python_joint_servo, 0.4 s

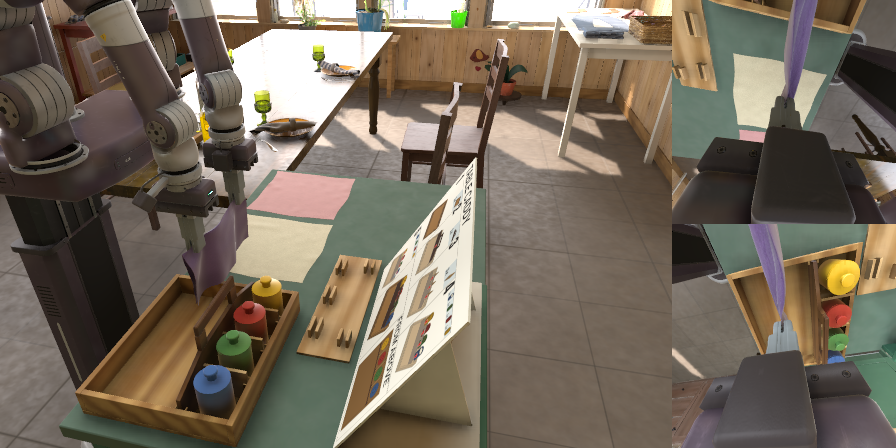R joints 6 -4 60 102 3 23 -96, 335 -215 1041, 0 2 -100, 100 -4 0, 2. L joints -39 27 23 106 -1 24 -51, 342 -40 1043, 1 0 -100, -100 3 -1, 2. Torso joints 858. Base. Camera 760 -899 1538, -20 83 -52, 97 22 -2
right.servo_j([0.105, -0.076, 1.044, 1.778, 0.044, 0.396, -1.678])
right.gripper.move(0.002)
left.servo_j([-0.686, 0.473, 0.397, 1.844, -0.014, 0.421, -0.898])
left.gripper.move(0.002)
torso.move(0.858)
base.move(0.000, 0.000, 0.000)

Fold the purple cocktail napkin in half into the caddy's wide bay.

right.servo_j([0.337, -0.033, 1.030, 1.739, 0.020, 0.408, -1.888])
right.gripper.move(0.000)
left.servo_j([-0.821, 0.586, 0.343, 1.684, 0.005, 0.520, -0.780])
left.gripper.move(0.005)
